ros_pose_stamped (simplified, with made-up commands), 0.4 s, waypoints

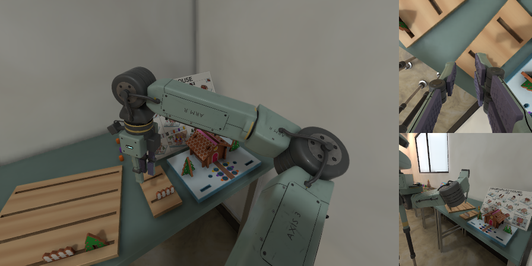R 620 50 157, 0 11 -99, 85 -52 -6, 25. Base. Camera 242 -20 539, 80 -19 -57, -23 -97 0
pose: {position: {x: 0.6197, y: 0.0497, z: 0.1575}, orientation: {x: -0.872, y: -0.486, z: -0.026, w: 0.047}}
gripper: {position: 0.0248}
base: {forward: 0.0000, left: 0.0000, turn_left: 0.000}

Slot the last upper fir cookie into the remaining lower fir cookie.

pose: {position: {x: 0.5511, y: 0.1456, z: 0.1568}, orientation: {x: -0.742, y: -0.665, z: -0.054, w: 0.071}}
base: {forward: 0.0000, left: -0.0001, turn_left: 0.000}
